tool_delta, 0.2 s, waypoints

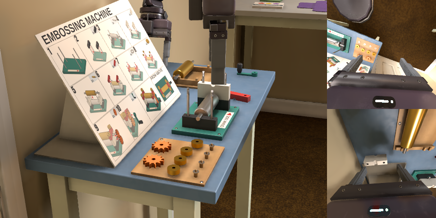R -53 408 1315, -9 94 -34, 96 -1 -28, 88. L 81 242 755, 0 100 0, -6 0 -100, 110. Base. Camera 484, -1 39 92, 100 2 0

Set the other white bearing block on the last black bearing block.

R499481505501497500500 L500500500500500500500
